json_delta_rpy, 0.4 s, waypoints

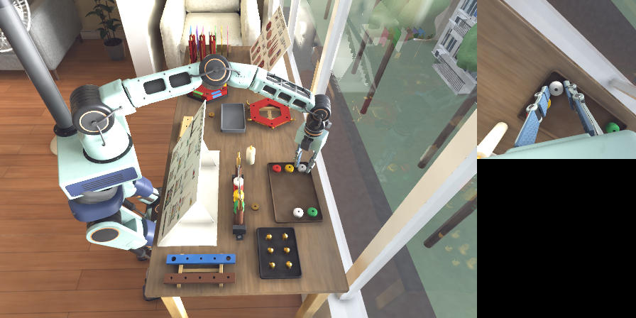R 682 -178 34, -1 0 -100, 54 -84 0, 37. Base. Camera 140 -758 921, 27 60 -75, 92 -39 2

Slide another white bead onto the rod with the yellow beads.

{"arm": {"position": {"x": -0.1, "y": -0.1, "z": -0.1}, "rotation": {"roll": 0.3, "pitch": -0.1, "yaw": 0.6}, "grip": 0.20}}
